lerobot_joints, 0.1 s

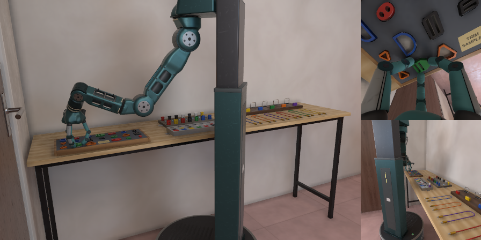R joints -32 31 83 -31 -87 -134, 535 221 38, 0 0 -100, -94 34 0, 36, tips 0 -26 152, 23 13 152, -23 13 152. Torso joints 615. Base. Camera -294 1246 426, 30 -92 -24, -95 -31 -3
{"j1.pos": -32.2, "j2.pos": 30.9, "j3.pos": 83.0, "j4.pos": -30.5, "j5.pos": -87.0, "j6.pos": -133.8, "grip.pos": 24, "thumb_x.pos": 0.0, "thumb_y.pos": -25.6, "thumb_z.pos": 152.4, "index_x.pos": 23.3, "index_y.pos": 13.4, "index_z.pos": 152.2, "middle_x.pos": -23.0, "middle_y.pos": 13.3, "middle_z.pos": 152.5, "t1.pos": 615.0, "forward.pos": 0.0, "left.pos": 0.0, "turn_left.pos": 0.0}

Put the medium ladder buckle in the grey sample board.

{"j1.pos": -32.2, "j2.pos": 30.9, "j3.pos": 83.0, "j4.pos": -30.5, "j5.pos": -87.0, "j6.pos": -133.8, "grip.pos": 25, "thumb_x.pos": 0.0, "thumb_y.pos": -26.6, "thumb_z.pos": 152.4, "index_x.pos": 24.3, "index_y.pos": 13.5, "index_z.pos": 152.2, "middle_x.pos": -24.0, "middle_y.pos": 13.3, "middle_z.pos": 152.5, "t1.pos": 615.0, "forward.pos": 0.0, "left.pos": 0.0, "turn_left.pos": 0.0}
